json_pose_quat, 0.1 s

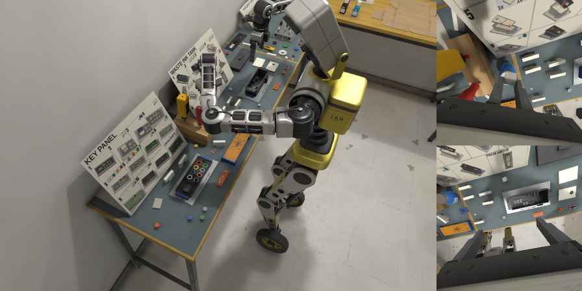R 360 -200 1133, 0 0 -100, 0 -100 0, 110. L 479 64 1008, 0 0 -100, -50 -86 0, 23. Base. Camera 6 977 1960, 26 -56 -78, -90 -44 2
{"right": {"position": [0.360, -0.200, 1.133], "rotation": [0.000, -1.000, 0.000, 0.000], "gripper": 0.110}, "left": {"position": [0.479, 0.064, 1.008], "rotation": [0.002, 0.965, -0.261, 0.001], "gripper": 0.023}, "base": [0.000, 0.000, 0.000]}

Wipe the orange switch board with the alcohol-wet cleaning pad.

{"left": {"position": [0.469, 0.071, 0.995], "rotation": [0.002, 0.965, -0.261, 0.000], "gripper": 0.018}}
